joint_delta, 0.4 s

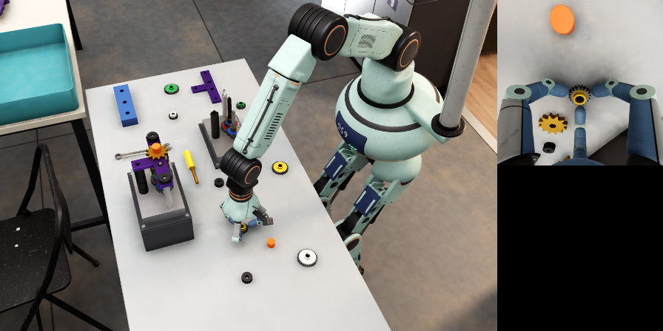R joints -15 47 88 -3 38 28, 523 145 4, 0 0 -100, 98 -19 0, 38, tips 0 -27 133, 23 14 133, -23 13 133. Torso joints 275. Base. Camera 899 843 1147, -33 -58 -75, -87 49 1

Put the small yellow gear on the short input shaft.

R500505500500495500495t500504499i497498498m503498498 B500500500
